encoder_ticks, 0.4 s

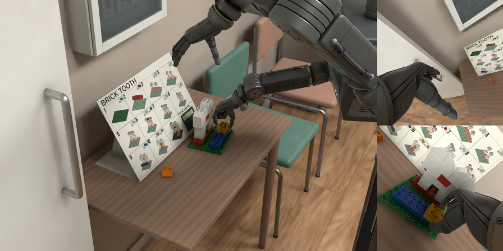R joints -17 36 -3 99 14 -46 34, 406 -384 50, 0 0 -100, 96 -28 0, 24, tips 12 14 104, 12 66 105, 6 37 55, -8 35 48, -18 35 44. L joints 138 28 -116 117 90 -68 86, 471 53 519, 0 0 -100, -100 0 0, 81, tips 13 10 103, 18 -89 104, 3 -90 105, -11 -90 102, -24 -88 86. Torso joints 814. Base. Camera 387 1161 1058, 8 -83 -55, -100 -10 0
1858,2460,2014,3173,2208,1526,2435,24,12,14,104,12,66,105,6,37,55,-8,35,48,-18,35,44,3623,2369,731,3375,3074,1280,3027,81,13,10,103,18,-89,104,3,-90,105,-11,-90,102,-24,-88,86,814,0,0,2048

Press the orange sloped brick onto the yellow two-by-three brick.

1876,2516,1931,3314,2284,1422,2358,33,12,8,104,12,70,105,5,37,62,-8,34,54,-18,33,47,3622,2369,730,3375,3073,1280,3027,81,13,10,103,18,-89,104,3,-90,105,-11,-90,102,-24,-88,86,814,0,0,2048
